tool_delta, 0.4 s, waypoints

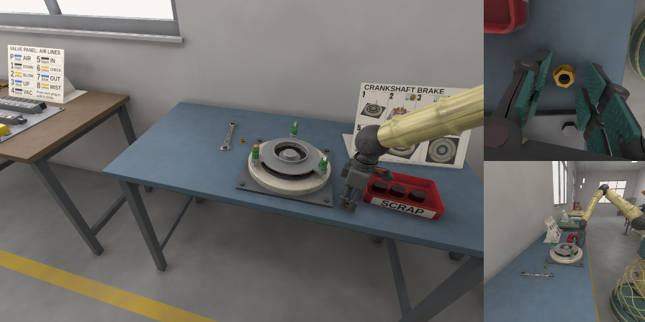R 348 581 522, 1 100 -1, -57 0 -82, 38. Base. Camera 609, 0 62 78, 100 0 0

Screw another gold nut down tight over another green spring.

R499500506500500499500 B500500500
